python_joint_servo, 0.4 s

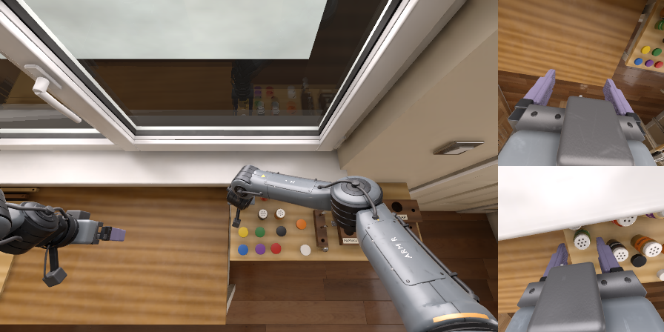R joints 55 2 -104 66 -55 -34 148, 412 28 106, 17 0 -99, 1 -100 0, 57. L joints 19 95 -34 141 -77 -9 138, 254 388 386, 0 0 -100, 0 -100 0, 94. Torso joints 699. Base. Head 0 69. Camera 216 0 986, 36 0 -93, 0 -100 0
right.servo_j([0.953, 0.036, -1.815, 1.149, -0.966, -0.602, 2.585])
right.gripper.move(0.057)
left.servo_j([0.333, 1.654, -0.595, 2.458, -1.343, -0.150, 2.403])
left.gripper.move(0.094)
torso.move(0.699)
base.move(0.000, 0.000, 0.000)
head.move(0.002, 1.200)

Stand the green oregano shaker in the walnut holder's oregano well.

right.servo_j([0.875, -0.031, -1.859, 0.946, -0.827, -0.550, 2.454])
left.servo_j([0.334, 1.653, -0.594, 2.457, -1.344, -0.150, 2.403])
